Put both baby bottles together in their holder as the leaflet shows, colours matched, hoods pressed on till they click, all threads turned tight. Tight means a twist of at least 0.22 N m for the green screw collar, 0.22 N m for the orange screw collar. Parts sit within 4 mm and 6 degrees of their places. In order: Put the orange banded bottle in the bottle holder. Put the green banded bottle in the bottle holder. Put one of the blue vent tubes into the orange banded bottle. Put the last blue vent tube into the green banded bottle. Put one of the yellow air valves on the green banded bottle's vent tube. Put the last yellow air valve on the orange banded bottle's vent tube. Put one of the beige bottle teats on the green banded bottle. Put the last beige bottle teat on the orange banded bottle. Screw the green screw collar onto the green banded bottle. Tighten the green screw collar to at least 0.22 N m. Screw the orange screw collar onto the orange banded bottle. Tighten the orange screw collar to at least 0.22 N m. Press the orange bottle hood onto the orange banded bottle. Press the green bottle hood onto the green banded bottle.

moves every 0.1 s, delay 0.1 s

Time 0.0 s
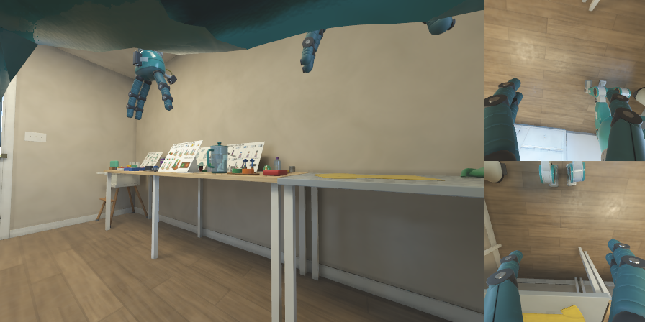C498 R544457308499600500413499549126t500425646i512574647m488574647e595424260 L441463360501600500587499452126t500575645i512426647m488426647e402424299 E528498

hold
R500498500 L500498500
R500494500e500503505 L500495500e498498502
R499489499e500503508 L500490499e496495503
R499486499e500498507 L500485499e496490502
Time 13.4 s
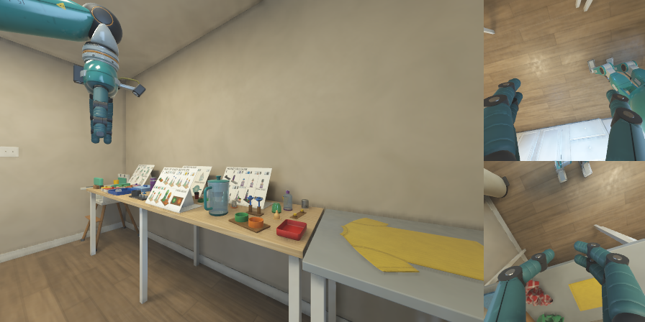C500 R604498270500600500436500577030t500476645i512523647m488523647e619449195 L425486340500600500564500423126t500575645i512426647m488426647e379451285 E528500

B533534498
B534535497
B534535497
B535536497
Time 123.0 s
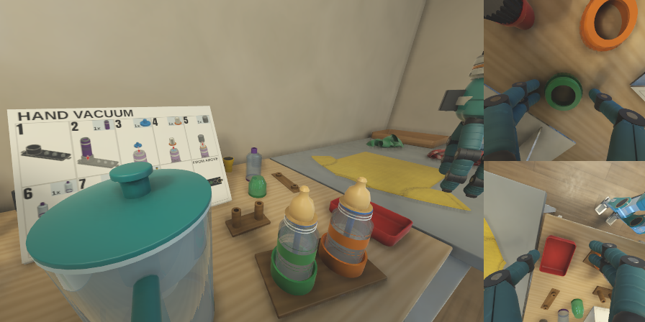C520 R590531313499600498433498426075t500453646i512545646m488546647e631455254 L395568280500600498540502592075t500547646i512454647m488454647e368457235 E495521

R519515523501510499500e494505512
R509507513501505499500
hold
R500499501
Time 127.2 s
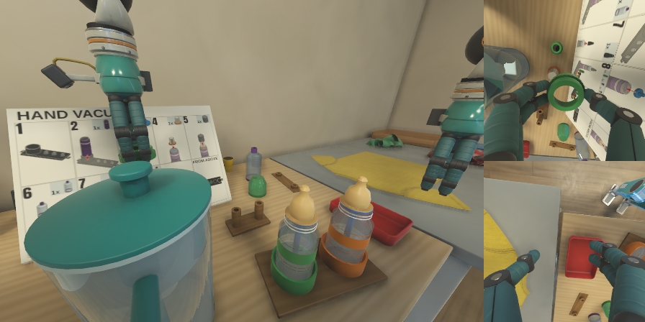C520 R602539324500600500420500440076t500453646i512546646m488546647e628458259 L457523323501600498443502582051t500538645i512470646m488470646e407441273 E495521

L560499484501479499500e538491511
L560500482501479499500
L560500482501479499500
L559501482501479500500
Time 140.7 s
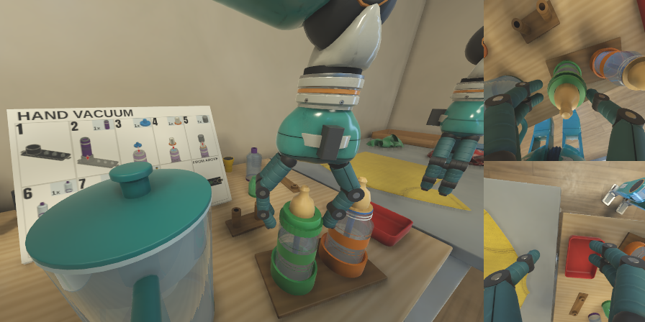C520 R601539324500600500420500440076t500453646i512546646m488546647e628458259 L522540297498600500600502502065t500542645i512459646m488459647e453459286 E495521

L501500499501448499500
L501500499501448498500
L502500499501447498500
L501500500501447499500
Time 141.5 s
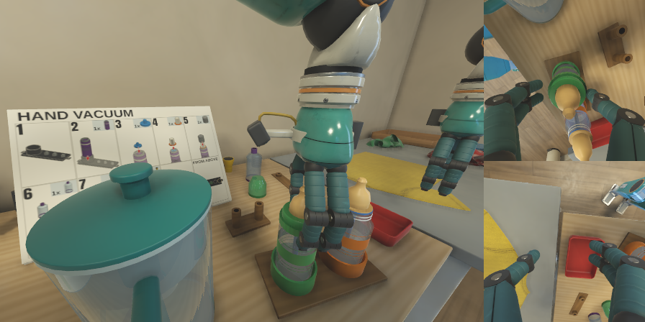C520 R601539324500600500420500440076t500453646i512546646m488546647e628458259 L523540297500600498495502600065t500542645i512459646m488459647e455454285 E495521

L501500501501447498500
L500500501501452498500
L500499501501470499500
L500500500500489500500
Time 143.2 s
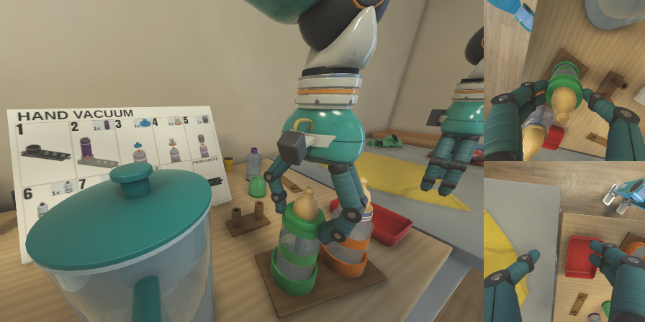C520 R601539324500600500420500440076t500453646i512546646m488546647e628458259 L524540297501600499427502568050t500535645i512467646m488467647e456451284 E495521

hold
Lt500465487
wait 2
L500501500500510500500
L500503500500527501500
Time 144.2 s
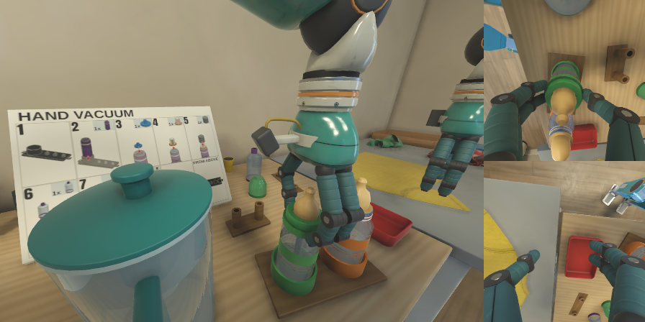C520 R601539324500600500420500440076t500453646i512546646m488546647e628458259 L524541298501600498478502597049t500534645i512468646m488467646e455454285 E495521

L501506499499544502500
L501505499499544501500
L501505499499544501500
L501505499499544501500
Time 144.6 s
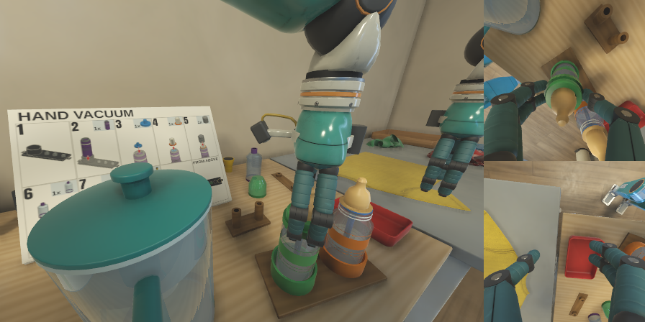C520 R601539324500600500420500440076t500453646i512546646m488546647e628458259 L524541298499600498535502594049t500534645i512468646m488467646e455457285 E495521

L501505499499543501500
L501505499499543501500
L501505498499544501500
L501505498500544501500
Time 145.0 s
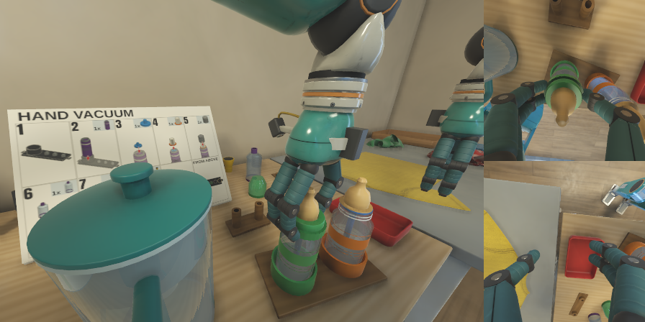C520 R601539324500600500420500440076t500453646i512546646m488546647e628458259 L524541298498600499585502553049t500534645i512467646m488467646e455459285 E495521

L501505498499544501500
L501505498499544501500
L501505498499544501500
L501505498499544501500
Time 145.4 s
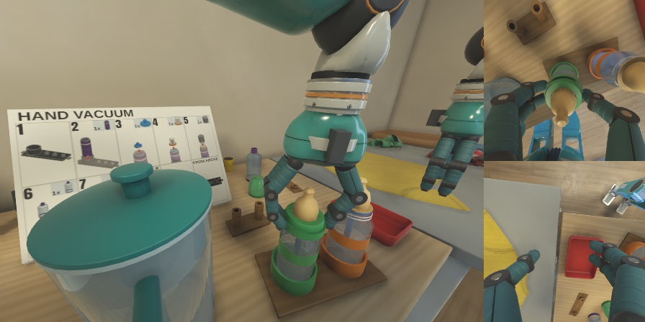C520 R601539324500600500420500440076t500453646i512546646m488546647e628458259 L524541298497600501599503490049t500534645i512467646m488467646e455461286 E495521

L500506498498544501500
L500505498498544501500
L500505498498544501500
L500505498499544501500
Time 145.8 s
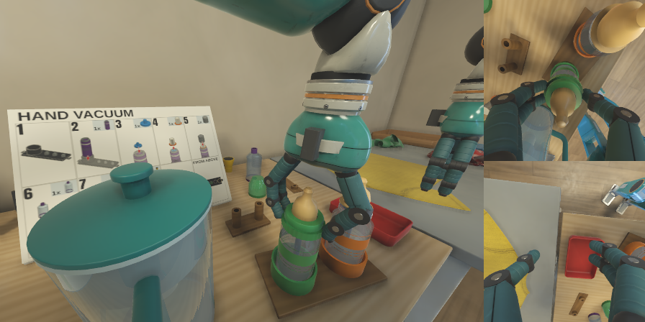C520 R602539324500600500420500440076t500453646i512546646m488546647e628458259 L524541298498600502567503425049t500534645i512467646m488467646e454462286 E495521

L500506498499544501500
L500506498498544501500
L500505498498544501500
L500505499498544501500
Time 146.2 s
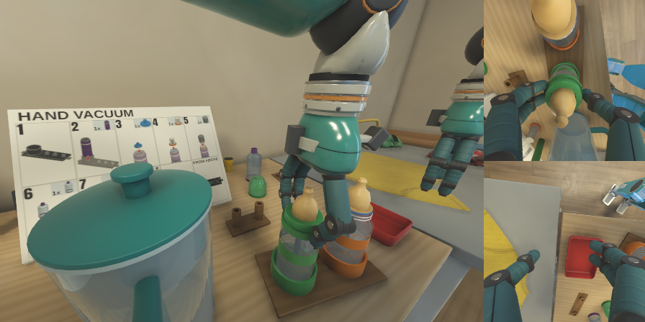C520 R602539324500600500420500440076t500453646i512546646m488546647e628458259 L524541298500600503506503400049t500534645i512467646m488466646e453463286 E495521

L500506499498543501500
L500506498499544501500
L500505498499544501500
L500505498498531501500
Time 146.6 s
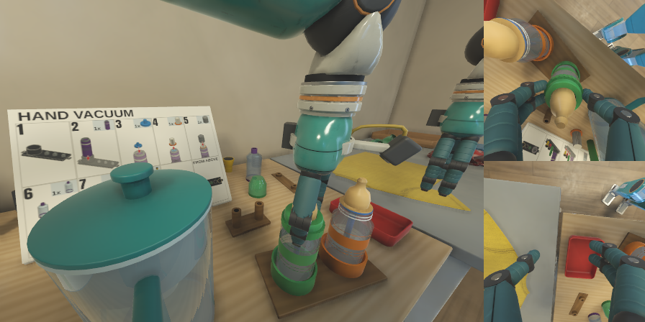C520 R602539324500600500420500440076t500453646i512546646m488546647e628458259 L524541298501600503444503417049t500534645i512467646m488467646e451464286 E495521

L501505499499513501500
hold
L500500500500499500500
hold
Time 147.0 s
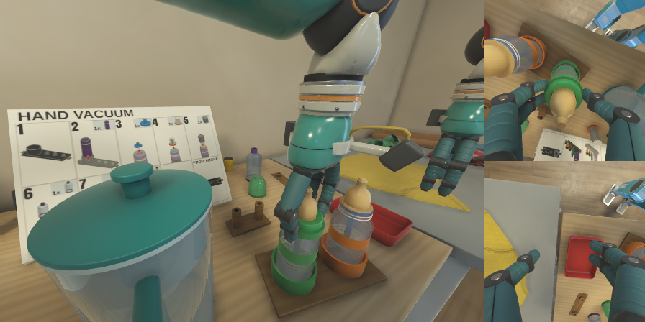C520 R601539324500600500420500440076t500453646i512546646m488546647e628458259 L524541298501600503430503429049t500534645i512467646m488467646e451465286 E495521

hold
hold
hold
L500502500500502500500
L500505500500505500500
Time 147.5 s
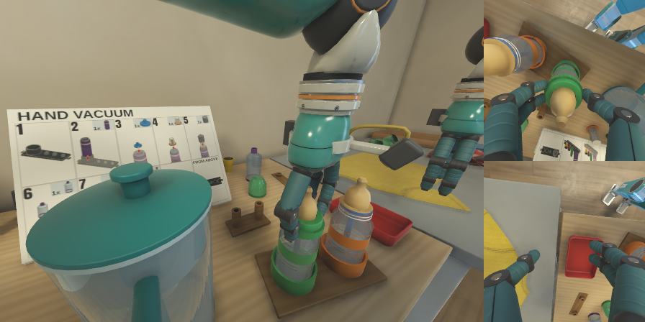C520 R601539324500600500420500440076t500453646i512546646m488546647e628458259 L523541298501600502431503428049t500534645i512467646m488467646e451465286 E495521

L500507500499508500500
L501508499499510500500
L501509499499510500500
L501510499499508500500
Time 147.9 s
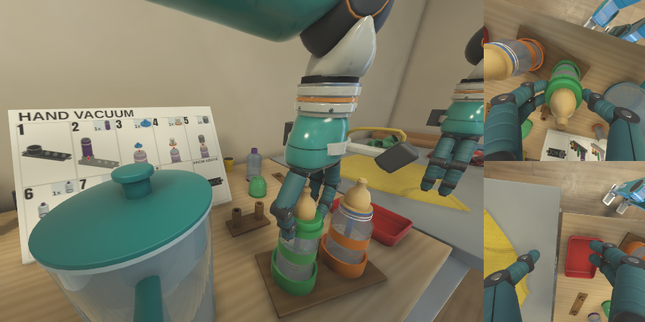C520 R602539324500600500420500440076t500453646i512546646m488546647e628458259 L523542298502600502424503435049t500534645i512467646m488467646e451465286 E495521

L501500500500498500500
L501500500
hold
hold
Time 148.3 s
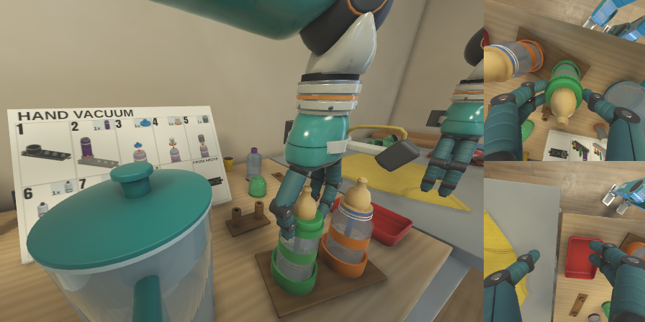C520 R601539324500600499420500440076t500453646i512546646m488546647e628458259 L523541298502600502423503436049t500534645i512468646m488467646e450465286 E495521

hold
Lt500476493i500518496m500519496
L500500500t500494499i500504499m500505499
Lt500501500i500499500m500499500
Lt500502500i500498500m500498500
Lt500503500i500497500m500497500
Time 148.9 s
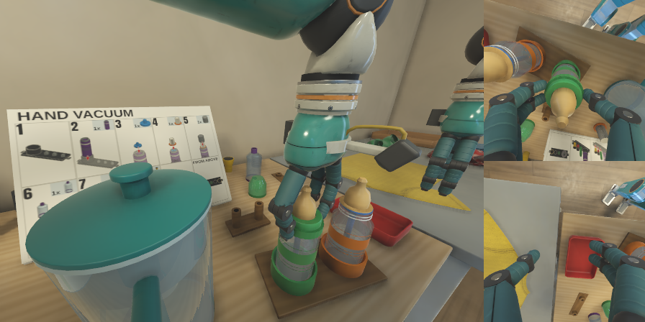C520 R601539324500600500420500440076t500453646i512546646m488546647e628458259 L523541298502600502423503436054t500537645i512466646m488465646e450465286 E495521

L500499500t500504500i500495500m500495500
L500488500t500511500i500489500m500489500
L500475500t500509500m500491500
L500461500500498500500t500506501
L498451500500494500500
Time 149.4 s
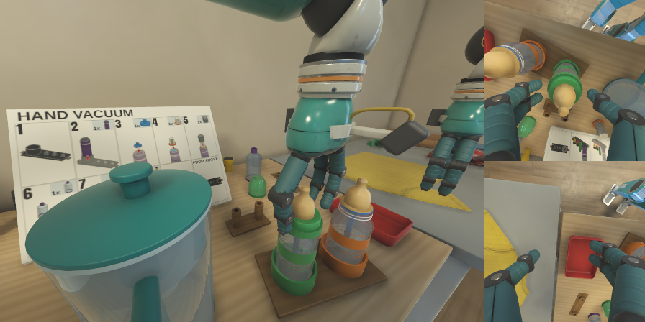C520 R601539324500600500420500440076t500453646i512546646m488546647e628458259 L523536298502600502423503436071t500545645i512457646m488456647e450462286 E495521

L489446500500486500500
L478447499500478500500i500499501
L463457499500475500500
L450469500499475500500
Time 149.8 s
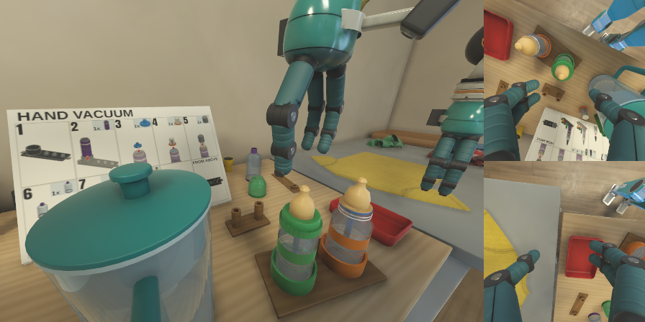C520 R601539324500600500420500440076t500453646i512546646m488546647e628458259 L518513298502600503437504422076t500547646i512454646m488454646e444449284 E495521

L443482500499475499500e447485487
L440492500500474499500e445489484
L438498500500474500500e446494481
L438501500499475500500e449500479
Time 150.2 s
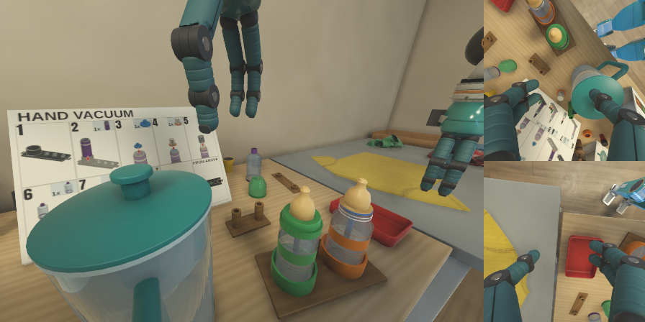C520 R602539325500600500420500440076t500453646i512546646m488546647e628458259 L494503298501600504472504404076t500547646i512454647m488454646e421442279 E495521

L439501501499476500500e451500474
L439506500499475500500e454502472
L440511500500475500500e456505470
L441515500500475500500e460508469
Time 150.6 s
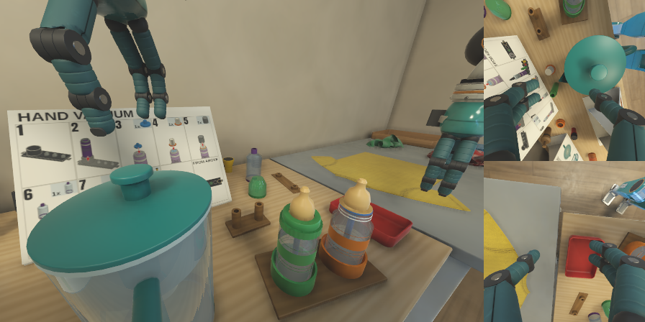C520 R602539325500600500420500440076t500453646i512546646m488546647e628458259 L467505299500600503510503401076t500547646i512454647m488454646e399442267 E495521

L442518501500475500500e464508468
L443523501500475500500e469510469
L446528500500475500500e473512471
L447531500500475500500e478512473
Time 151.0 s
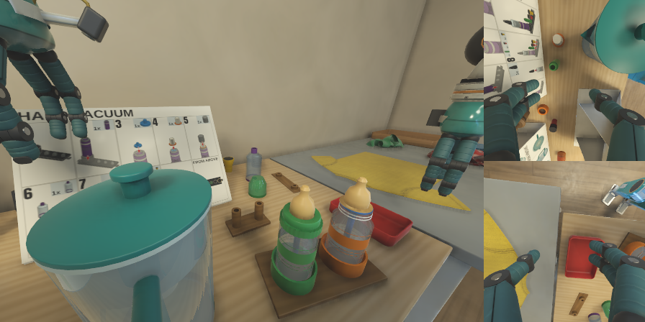C520 R601539324500600500420500440076t500453646i512546646m488546647e628458259 L441513299499600502547502412076t500547646i512454647m488454646e382446254 E495521

L449535500500476500500e481513476
L450535501500476500500e484512478
L451536501500475500500e487511481
L451535501501475500500
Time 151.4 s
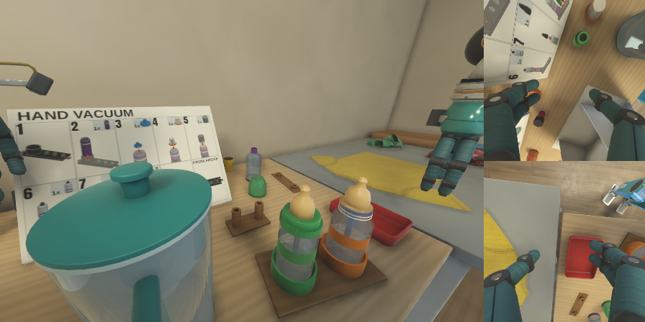C520 R601539324500600500420500440076t500453646i512546646m488546647e628458259 L418528299499600501576502436076t500547646i512454647m488454646e373451243 E495521

L451537500500475500500
L451536500500475500500
L452534501501476500500
L455533500501478500500
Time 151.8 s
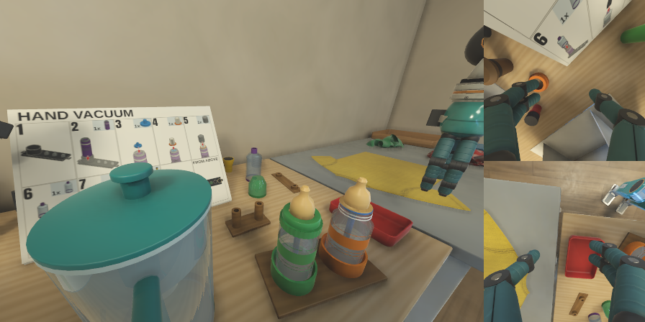C520 R601539324500600500420500440076t500453646i512546646m488546647e628458259 L397544300499600500595501469076t500547646i512454647m488454646e369456237 E495521

L464527500500482500500
L474519500500486501500
L486510500
L496503500501498500500
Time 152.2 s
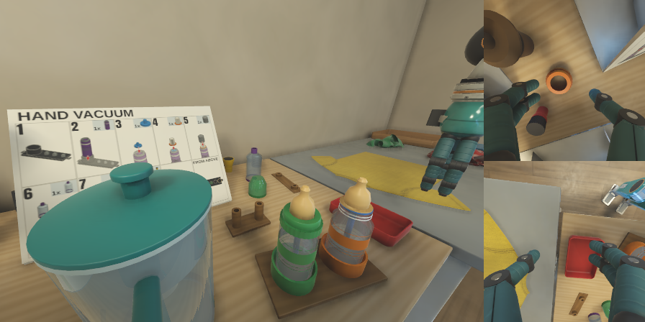C520 R601539324500600500420500440076t500453646i512546646m488546647e628458259 L380555300498600500600502498076t500547646i512454647m488454646e368461236 E495521

hold
hold
L500510499
L499519498
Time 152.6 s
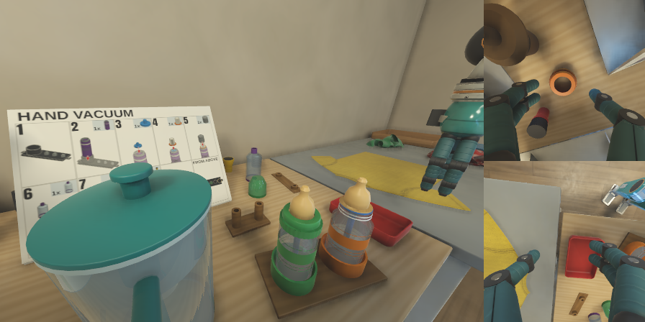C520 R602539324500600500420500440076t500453646i512546646m488546647e628458259 L379556300498600501600502500076t500547646i512454647m488454646e368462235 E495521

L499523498
L500521499e503507508
L500517499
L500512500
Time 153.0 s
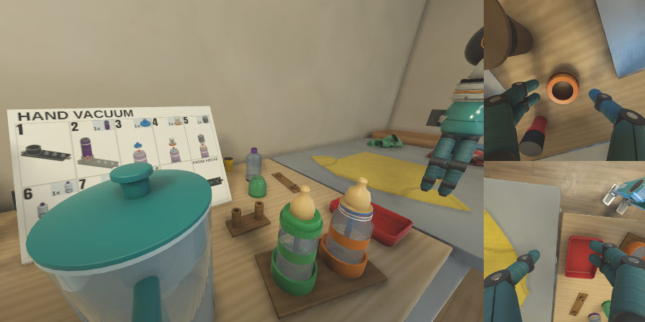C520 R601539324500600500420500440076t500453646i512546646m488546647e628458259 L379565299498600500600502500076t500547646i512454647m488454646e369465238 E495521

L500508499
hold
hold
Lt500495500i500505500m500505500
hold
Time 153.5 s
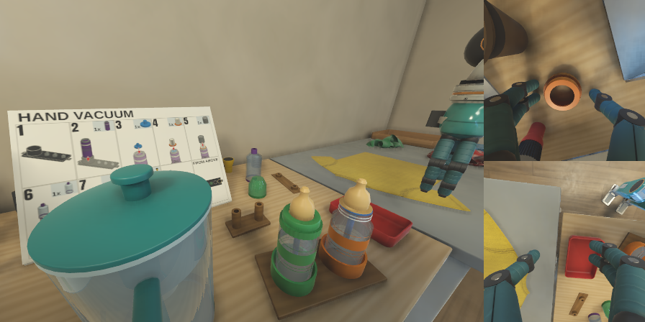C520 R601539324500600500420500440076t500453646i512546646m488546647e628458259 L379569299499600501600501500076t500547646i512454647m488454646e369467239 E495521

Lm500505500
Lt500496500i500505500m500505500
Lt500495500i500505500m500505500
Li500505500m500505500
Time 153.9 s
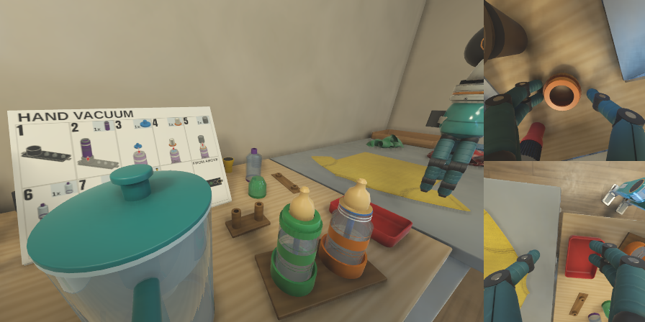C520 R601539324500600500420500440076t500453646i512546646m488546647e628458259 L379569299499600501600501500066t500543646i512460647m488461646e369467239 E495521

Lt500495500i500505500m500505500
Lt500495500i500505500m500505500
Lt500495500i500505500m500505500
Lt500495500i500505500m500505500
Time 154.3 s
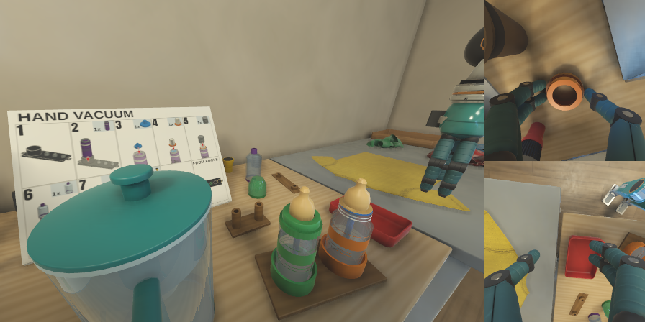C520 R601539324500600500420500440076t500453646i512546646m488546647e628458259 L379569299499600501600501500055t500538646i512465647m488466646e369467239 E495521

Lt500499500i500506500m500500501
Li500501500m500501500
Lt500490498i500506498m500507498
Lt500481496i500512497m500514497
Lt500476494i500517496m500517496
hold
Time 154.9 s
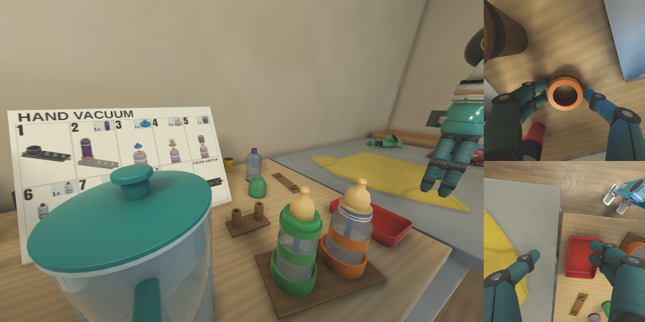C520 R601539324500600500420500440076t500453646i512546646m488546647e628458259 L379569299499600501600501500051t500537645i512468646m488468646e369467239 E495521

Lt500477494i500518496m500517496
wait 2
L501489500500497500500
L502476501500492500500
L508462503500484500500
L516454504500477500500
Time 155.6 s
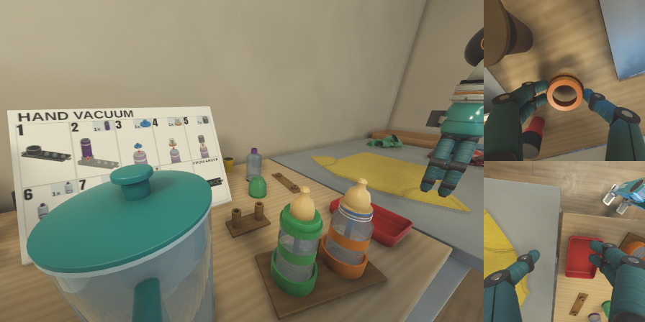C520 R602539324500600500420500440076t500453646i512546646m488546647e628458259 L379564299498600501600502505050t500536645i512468646m488468646e369464237 E495521

L528452508500473501500
L539456512500471500500
L548463515500470500500
L553470516500469500500e515489527
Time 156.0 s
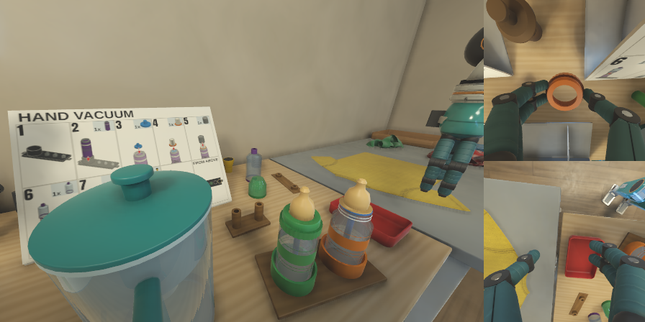C520 R601539324500600500420500440076t500453646i512546646m488546647e628458259 L391544303498600500590502543050t500536645i512468646m488468646e370457237 E495521

L557475517500469500500e519489532
L558478517500469500500
L558479518501470500500
L558480518501470500500
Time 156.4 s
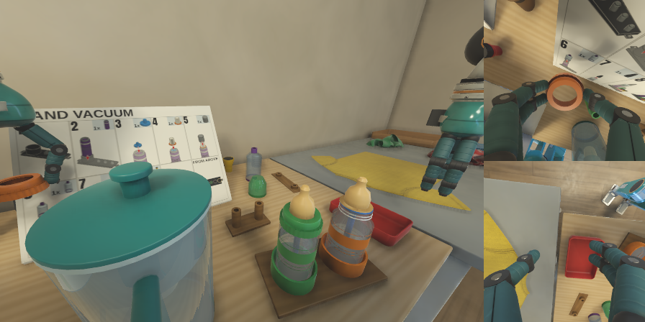C520 R601539324500600500420500440076t500453646i512546646m488546647e628458259 L416531310498600498561502579050t500536645i512468646m488468646e377453250 E495521

L559481517501469499500
L559482515501469499500e536489531
L560483513501470499500
L561484511501470499500
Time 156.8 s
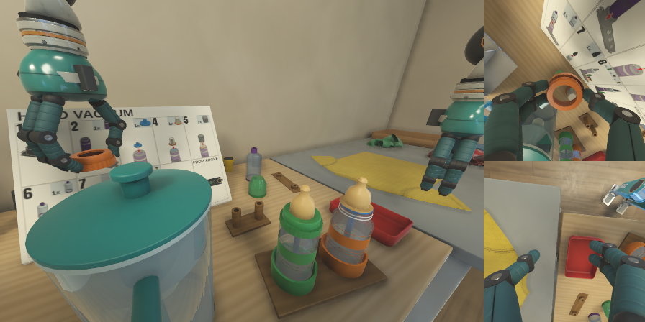C520 R601539324500600500420500440076t500453646i512546646m488546647e628458259 L442523317499600498520502598050t500536645i512468646m488468646e392449265 E495521

L562489507501469500500
L563490505501469500500
L564493501501470499500e548491519
L563495498501470499500
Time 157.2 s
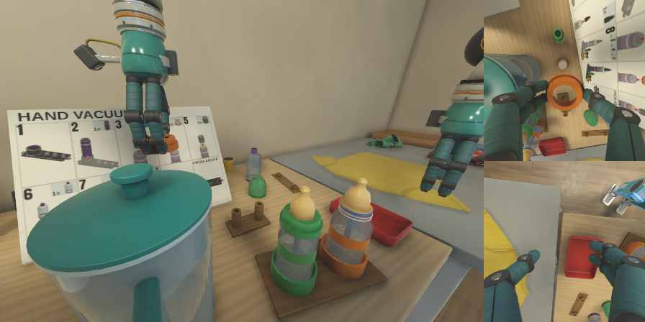C520 R601539324500600500420500440076t500453646i512546646m488546647e628458259 L466518320500600498480502598050t500536645i512468646m488468646e411446276 E495521

L563497496501470499500
L564499494501469499500
L564500493502469499500
L563500493502470499500
